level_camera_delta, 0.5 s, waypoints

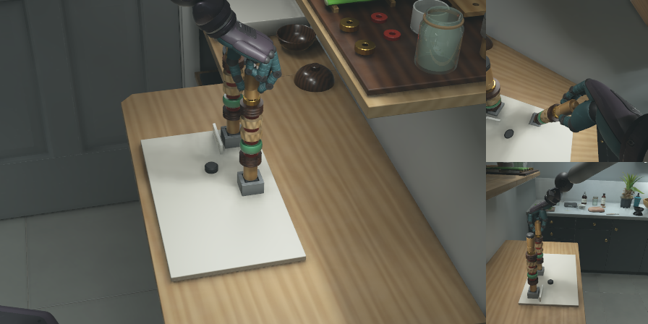R 22 800 1250, -1 100 0, 100 1 5, 19, tips 14 28 124, 25 62 126, 6 63 125, -10 41 57, -22 41 52. Base. Camera 1061, 0 62 79, 100 -1 0

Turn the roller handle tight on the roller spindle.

R501499500499612499485t505524492i497487496m500489496r500502498l500501499 B500500500
